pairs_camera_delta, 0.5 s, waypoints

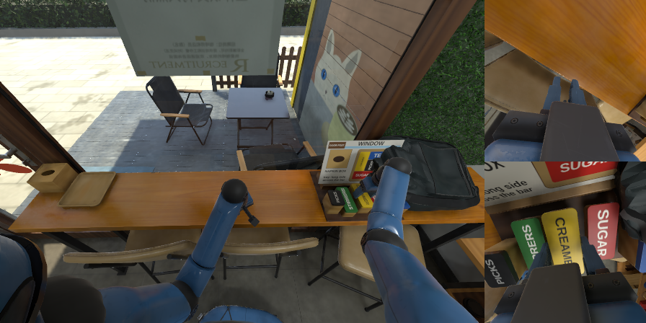R 542 148 843, -1 56 83, 100 -1 2, 54. L -6 191 748, 7 46 88, 89 -43 15, 19. Base. Camera 1741, 0 -68 -73

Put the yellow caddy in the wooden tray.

R: position x=-49 y=-63 z=-60 rotation rx=+0.2 ry=+0.9 rz=+0.8 grip=-10 | L: position x=+0 y=+0 z=+0 | base forward=+0 left=+0 turn_left=+0.0
